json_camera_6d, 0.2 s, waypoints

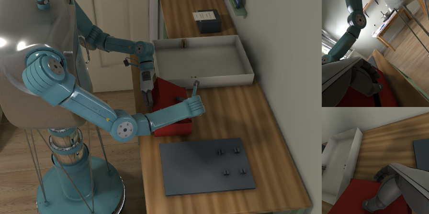R 103 -18 1606, -51 -24 83, 72 41 56, 69, tips 15 5 124, 21 89 125, 4 89 125. L -52 -20 1618, 12 81 58, -8 -57 82, 16, tips 15 -31 124, 21 -62 125, 4 -63 125. Base. Camera 2049, 1 -68 -73
{"right": {"position": [0.103, -0.018, 1.606], "rotation": [0.476, -0.878, 0.036, 0.719, 0.413, 0.558], "gripper": 0.069, "thumb": [0.015, 0.005, 0.124], "index": [0.021, 0.089, 0.125], "middle": [0.004, 0.089, 0.125]}, "left": {"position": [-0.052, -0.020, 1.618], "rotation": [-0.989, 0.146, 0.002, -0.083, -0.573, 0.815], "gripper": 0.016, "thumb": [0.015, -0.031, 0.124], "index": [0.021, -0.062, 0.125], "middle": [0.004, -0.063, 0.125]}, "base": [0.000, 0.000, 0.000]}

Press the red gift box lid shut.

{"right": {"position": [0.102, -0.018, 1.606], "rotation": [0.477, -0.878, 0.038, 0.718, 0.414, 0.560], "gripper": 0.054, "thumb": [0.014, 0.005, 0.124], "index": [0.021, 0.090, 0.125], "middle": [0.004, 0.081, 0.124]}, "left": {"position": [-0.044, -0.025, 1.614], "rotation": [-0.987, 0.160, 0.018, -0.078, -0.572, 0.817], "gripper": 0.016, "thumb": [0.015, -0.032, 0.124], "index": [0.021, -0.062, 0.125], "middle": [0.003, -0.063, 0.125]}, "base": [0.000, 0.000, 0.000]}
